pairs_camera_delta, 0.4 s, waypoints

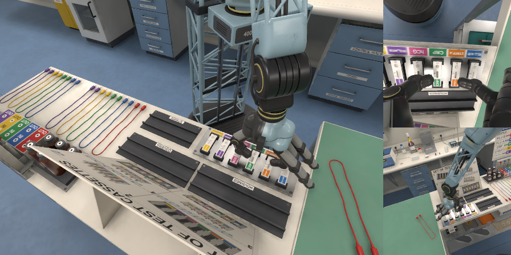R 195 90 602, 12 68 72, 86 29 -41, 50, tips 0 -41 162, 30 125 157, 0 32 160, -30 124 157. Camera 565, -5 -65 -75

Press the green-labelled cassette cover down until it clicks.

position x=+6 y=-59 z=-40 rotation rx=-0.1 ry=+0.2 rz=-0.2 grip=-9 thumb thumb_x=+0 thumb_y=+8 thumb_z=-4 index index_x=+0 index_y=+0 index_z=+0 middle middle_x=+0 middle_y=-1 middle_z=+0 ring ring_x=+0 ring_y=+0 ring_z=+0
